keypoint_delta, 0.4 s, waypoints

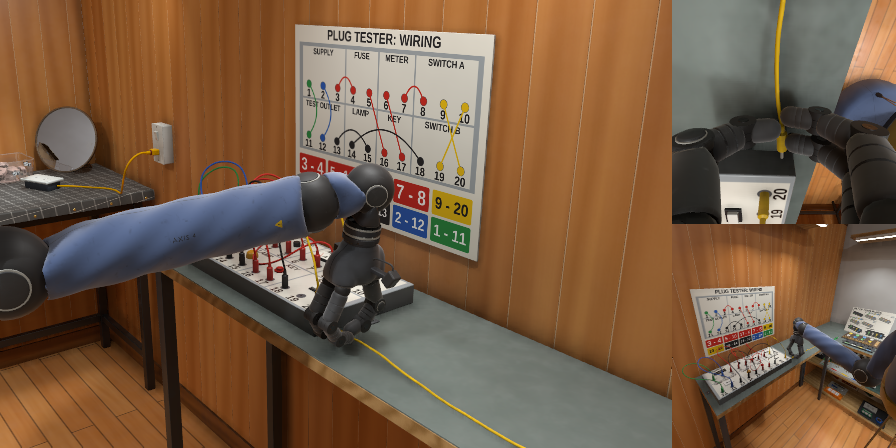R 19 529 1057, -14 99 6, -74 -6 -67, 1, tips 0 -15 158, 15 6 159, -15 12 160. Base. Camera 546, 0 30 95, 100 -1 0

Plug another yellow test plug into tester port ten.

R501470500496501497503501503t500502499i500499500m500498499 B500500500
